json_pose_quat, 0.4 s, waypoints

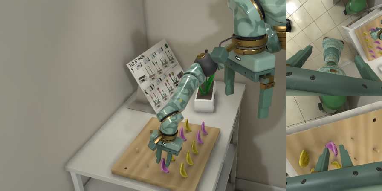R 537 -264 72, 13 -13 -98, 68 -71 19, 27. L 446 64 471, 0 0 -100, 0 -100 0, 110. Base. Camera 826 552 817, -25 -85 -47, -94 33 -10
{"right": {"position": [0.537, -0.264, 0.072], "rotation": [0.087, 0.923, 0.372, 0.037], "gripper": 0.027}, "left": {"position": [0.446, 0.064, 0.471], "rotation": [0.000, 1.000, 0.001, -0.001], "gripper": 0.110}, "base": [0.000, 0.000, 0.000]}

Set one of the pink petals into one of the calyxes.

{"right": {"position": [0.538, -0.264, 0.068], "rotation": [0.087, 0.923, 0.372, 0.038], "gripper": 0.008}}
